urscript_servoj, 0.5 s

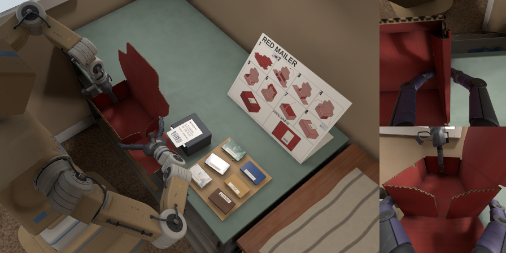R joints 40 51 -62 99 -26 27 131, 391 -104 793, 16 96 -24, 99 -16 0, 126, tips 0 -97 130, 0 97 132. L joints 106 8 -112 96 -66 1 78, 423 104 783, 16 -3 -99, 17 99 0, 20, tips 0 17 145, 0 -20 145. Torso joints 386. Base. Camera -7 -754 1985, 39 37 -84, 69 -73 0
servoj([0.7015, 0.8926, -1.0893, 1.7195, -0.4583, 0.4698, 2.2929]) # right
rq_move(0) # right
set_thumb([0.000, -0.097, 0.130]) # right
set_index([0.000, 0.097, 0.132]) # right
servoj([1.8555, 0.1433, -1.9616, 1.6765, -1.1564, 0.0236, 1.3580]) # left
rq_move(215) # left
set_thumb([0.000, 0.017, 0.145]) # left
set_index([0.000, -0.020, 0.145]) # left
set_torso([0.386])
set_base([0.000, 0.000, 0.0000])

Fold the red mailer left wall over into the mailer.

set_thumb([0.000, -0.097, 0.131]) # right
servoj([1.8629, 0.1481, -1.9572, 1.6794, -1.1613, 0.0302, 1.3563]) # left
rq_move(255) # left
set_thumb([0.000, 0.005, 0.141]) # left
set_index([0.000, -0.001, 0.140]) # left
set_base([0.000, 0.000, 0.0005])
